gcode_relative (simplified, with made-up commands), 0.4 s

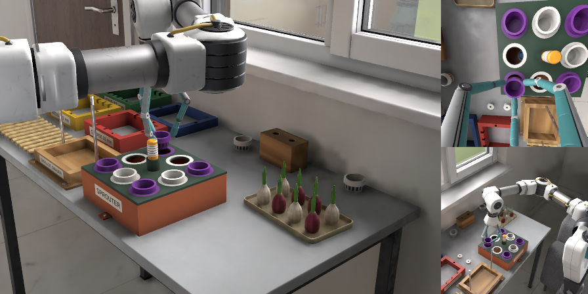R 559 61 119, 7 5 -100, -87 49 -4, 45, tips 0 -30 199, 25 14 199, -25 14 199. Base. Camera -128 -1004 605, 59 72 -38, 78 -63 0

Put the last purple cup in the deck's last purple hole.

G91 G1 X0.9 Y0.5 Z-1.0 A0.0 B0.0 C0.0 S30.5
